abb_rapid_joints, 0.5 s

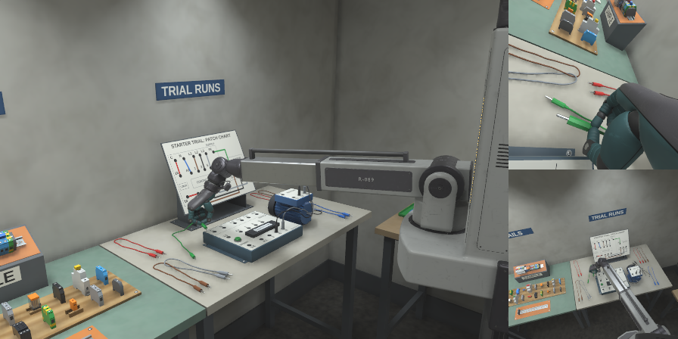R joints 5 86 264 30 -69 -57, 837 30 84, -9 0 -100, 69 73 -6, 0, tips 17 40 103, 20 52 103, 6 33 76, -8 29 69, -17 31 61. Torso joints 704. Base. Camera 69 1204 667, 41 -88 -26, -91 -42 -1
MoveAbsJ [4.8,85.8,264.5,29.9,-68.7,-56.8], vmax, fine, tool0;
g_MoveTo 0.0;
Set_thumb [17.3,40.2,103.0];
Set_index [19.7,52.4,103.2];
Set_middle [6.5,33.3,76.2];
Set_ring [-7.9,29.2,69.2];
Set_little [-16.9,30.7,61.4];
Set_torso [704.2];
Set_base [0.0,0.0,0.0];

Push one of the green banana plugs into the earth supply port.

MoveAbsJ [5.3,90.8,220.5,-5.4,-56.4,-28.9], vmax, fine, tool0;
Set_thumb [18.3,45.3,100.9];
Set_index [21.7,46.2,97.9];
Set_middle [6.5,32.1,70.7];
Set_ring [-7.7,29.2,64.0];
Set_little [-16.1,30.6,58.3];
Set_base [0.0,0.1,0.0];
